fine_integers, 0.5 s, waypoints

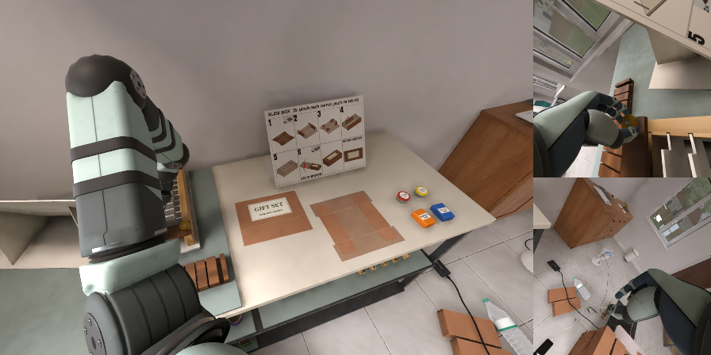R 688 -419 214, 9 -5 -100, 89 -44 10, 6, tips 13 26 105, 13 52 106, 5 37 62, -8 34 55. L 152 523 113, 0 -2 -100, 98 20 -1, 19, tips 17 -23 104, 22 -55 105, 4 -54 105, -8 -36 47. Base. Head 42 45. Camera 115 55 682, 52 48 -71, 67 -74 0
68850,-41870,21392,25964,16075,744,608,1263,2580,10478,1285,5234,10550,507,3662,6236,-837,3383,5519,15160,52289,11293,19820,24270,-207,1905,1709,-2297,10402,2156,-5548,10516,355,-5376,10508,-819,-3597,4667,0,0,0,7410,7834

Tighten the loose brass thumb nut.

68841,-41817,21419,25964,16075,728,625,1239,2525,10426,1304,5299,10476,470,3686,6172,-837,3381,5460,15007,52470,11333,20922,23426,-245,443,1332,-5410,8998,1800,-3826,9907,433,-3847,9812,-817,-3601,4659,-8,24,6,7395,7836
